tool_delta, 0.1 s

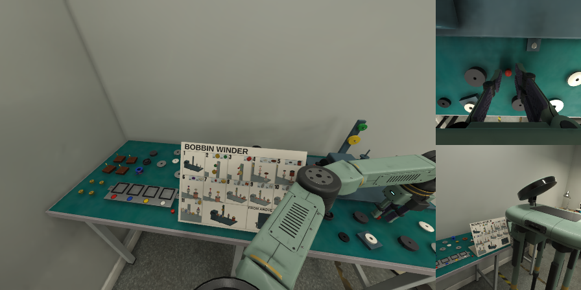R 613 525 290, 0 100 0, 99 0 -12, 26. Base. Camera 555, 0 58 81, 100 0 0

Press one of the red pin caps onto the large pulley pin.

R500500504500500500500 B500500500
